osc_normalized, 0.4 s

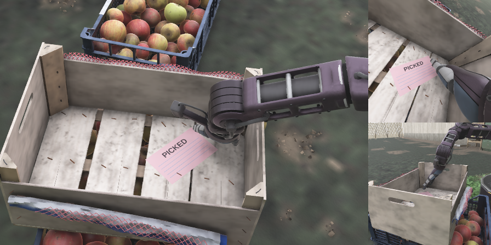R 617 -99 315, -6 42 -90, 47 -79 -40, 24, tips 47 87 63, 22 118 84, 4 128 85, -15 122 82, -33 104 71. Camera 218 340 1122, 46 -45 -76, -67 -74 3

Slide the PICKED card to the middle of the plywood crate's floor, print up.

[0.039, 0.013, -0.025, 0.029, -0.023, -0.116, 0.41, 0.000, 0.000, 0.000, 0.000, 0.000, 0.000, 0.000, 0.000, 0.000, 0.000, 0.000, 0.000, 0.004, -0.002, 0.007]
